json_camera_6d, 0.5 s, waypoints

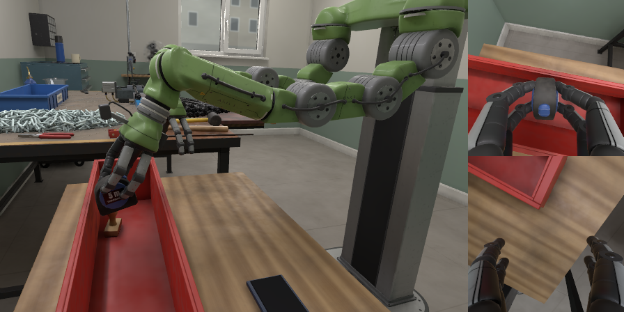R -192 -27 954, -3 99 16, -75 -13 65, 126, tips 18 -74 147, 18 74 147, -18 74 147, -18 -74 147. L -233 58 612, -47 88 1, -48 -26 83, 25, tips 18 19 146, 18 -22 146, -18 -22 146, -18 19 146. Camera 1047, 4 -96 -28
{"right": {"position": [-0.192, -0.027, 0.954], "rotation": [-0.666, 0.104, -0.739, -0.745, -0.130, 0.654], "gripper": 0.126, "thumb": [0.018, -0.074, 0.147], "index": [0.018, 0.074, 0.147], "middle": [-0.018, 0.074, 0.147], "ring": [-0.018, -0.074, 0.147]}, "left": {"position": [-0.233, 0.058, 0.612], "rotation": [-0.738, -0.390, -0.551, -0.484, -0.265, 0.834], "gripper": 0.025, "thumb": [0.018, 0.019, 0.146], "index": [0.018, -0.022, 0.146], "middle": [-0.018, -0.022, 0.146], "ring": [-0.018, 0.019, 0.146]}}

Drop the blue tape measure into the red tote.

{"right": {"position": [-0.192, -0.027, 0.954], "rotation": [-0.666, 0.104, -0.739, -0.745, -0.131, 0.654], "gripper": 0.126, "thumb": [0.018, -0.074, 0.147], "index": [0.018, 0.074, 0.147], "middle": [-0.018, 0.074, 0.147], "ring": [-0.018, -0.074, 0.147]}, "left": {"position": [-0.236, 0.135, 0.635], "rotation": [-0.736, -0.393, -0.551, -0.483, -0.266, 0.834], "gripper": 0.010, "thumb": [0.018, -0.010, 0.131], "index": [0.018, 0.020, 0.123], "middle": [-0.018, 0.020, 0.122], "ring": [-0.018, -0.022, 0.121]}}
